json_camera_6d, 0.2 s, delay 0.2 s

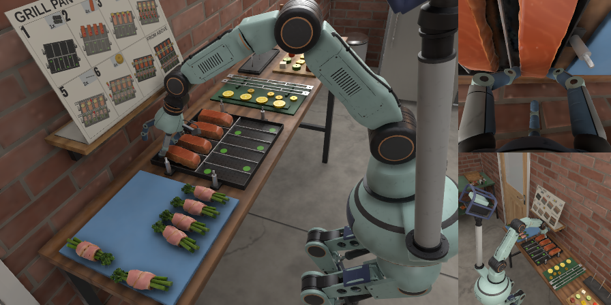R -214 -20 1094, -32 71 63, -73 24 -64, 67, tips 0 -33 146, 23 17 151, -55 32 146. Base. Camera 692, -10 -78 -62
{"arm": {"position": [-0.214, -0.020, 1.094], "rotation": [0.604, 0.665, -0.438, -0.730, 0.241, -0.640], "gripper": 0.067, "thumb": [0.000, -0.033, 0.146], "index": [0.023, 0.017, 0.151], "middle": [-0.055, 0.032, 0.146]}, "base": [0.000, 0.000, 0.000]}

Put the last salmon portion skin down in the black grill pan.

{"arm": {"position": [-0.217, -0.010, 1.106], "rotation": [0.586, 0.680, -0.442, -0.743, 0.232, -0.629], "gripper": 0.053, "thumb": [0.000, -0.025, 0.144], "index": [0.016, 0.008, 0.148], "middle": [-0.055, 0.032, 0.146]}, "base": [0.000, 0.000, 0.000]}
